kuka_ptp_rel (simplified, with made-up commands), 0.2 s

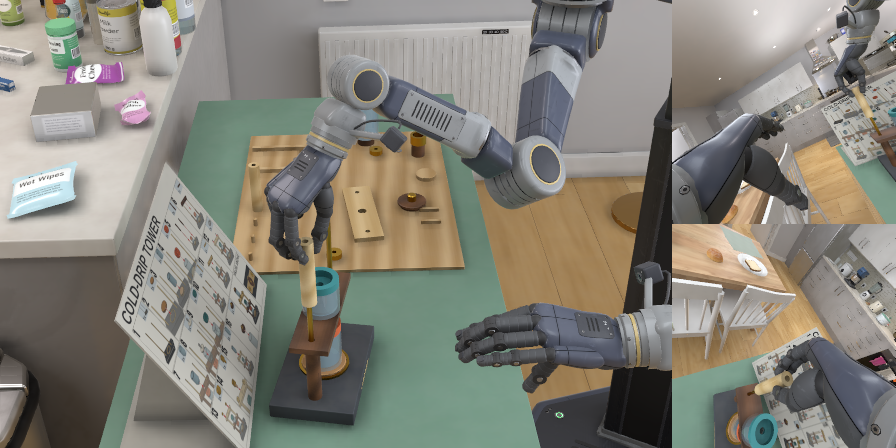R joints -5 68 42 72 -33 -89 -20, 632 -380 298, 1 1 -100, 94 -34 0, 13, tips 15 32 124, 24 60 125, 7 61 125, -10 43 56, -22 42 52. L joints 5 63 -36 39 106 -47 -67, 712 -66 289, 26 -68 -69, -43 56 -71, 96, tips 15 12 123, 21 -106 124, 4 -106 125, -13 -107 122, -28 -104 102. Torso joints 621. Base. Camera 1501 203 1013, -72 -44 -54, -50 86 -3

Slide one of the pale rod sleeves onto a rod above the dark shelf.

R: PTP_REL {A1 -0.41, A2 -3.46, A3 1.05, A4 0.59, A5 1.74, A6 2.64, A7 -0.09}
R: GRIP(0.0)
